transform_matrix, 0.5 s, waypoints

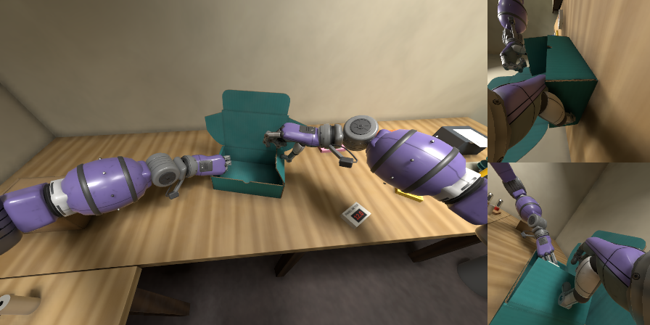R 536 -91 132, 17 52 -83, 27 79 55, 27, tips 16 18 107, 16 76 107, 6 44 74, -10 40 66. L 578 86 30, 77 -12 -62, 8 99 -9, 5, tips 14 -36 125, 20 -55 125, 4 -57 126, -12 -60 122. Base. Head 0 46. Camera 162 0 474, 69 0 -72, 0 -100 0
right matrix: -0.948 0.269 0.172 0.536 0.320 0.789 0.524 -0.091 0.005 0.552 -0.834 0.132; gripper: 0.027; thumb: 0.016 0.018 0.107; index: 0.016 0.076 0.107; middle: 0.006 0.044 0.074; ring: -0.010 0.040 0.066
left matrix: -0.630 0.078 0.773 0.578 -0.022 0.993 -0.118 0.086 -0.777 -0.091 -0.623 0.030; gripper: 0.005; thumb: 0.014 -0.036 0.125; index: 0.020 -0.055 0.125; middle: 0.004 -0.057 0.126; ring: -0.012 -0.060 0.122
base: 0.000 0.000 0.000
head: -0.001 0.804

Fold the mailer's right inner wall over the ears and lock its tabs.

right matrix: -0.948 0.301 0.104 0.542 0.318 0.896 0.308 -0.053 -0.001 0.326 -0.946 0.097; gripper: 0.026; thumb: 0.017 0.018 0.106; middle: 0.006 0.044 0.075; ring: -0.010 0.041 0.066
left matrix: -0.600 0.077 0.796 0.581 -0.025 0.993 -0.114 0.087 -0.799 -0.088 -0.594 0.022; gripper: 0.000; thumb: 0.016 -0.054 0.119; index: 0.020 -0.048 0.122; middle: 0.004 -0.051 0.123; ring: -0.012 -0.057 0.121
head: 0.000 0.804
